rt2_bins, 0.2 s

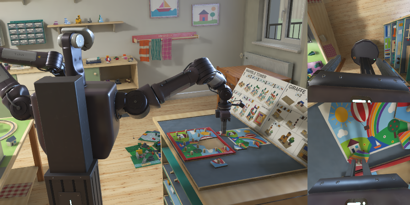R 410 -636 33, 0 0 -100, -100 2 0, 19. L 283 138 205, 0 0 -100, 0 -100 0, 110. Base. Camera -983 -361 667, 95 6 -32, 5 -100 -4

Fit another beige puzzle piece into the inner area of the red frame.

0 128 128 128 128 128 128 255 128 128 128 128 128 128 0 128 128 128
